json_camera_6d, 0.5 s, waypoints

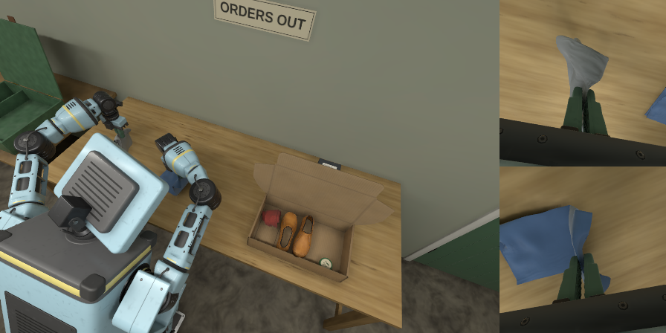R -332 42 1155, 7 66 75, 87 33 -37, 6. L -651 -159 1219, -7 61 79, 93 32 -16, 4. Base. Camera 1071, 6 -60 -79
{"right": {"position": [-0.332, 0.042, 1.155], "rotation": [0.486, -0.678, 0.551, 0.871, 0.328, -0.365], "gripper": 0.006}, "left": {"position": [-0.651, -0.159, 1.219], "rotation": [0.353, -0.726, 0.590, 0.933, 0.322, -0.163], "gripper": 0.004}, "base": [0.000, 0.000, 0.000]}

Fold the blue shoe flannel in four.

{"right": {"position": [-0.325, 0.060, 1.142], "rotation": [0.509, -0.668, 0.543, 0.858, 0.347, -0.378], "gripper": 0.005}, "left": {"position": [-0.641, -0.146, 1.210], "rotation": [0.374, -0.718, 0.588, 0.925, 0.335, -0.179], "gripper": 0.004}, "base": [0.017, 0.002, 0.019]}
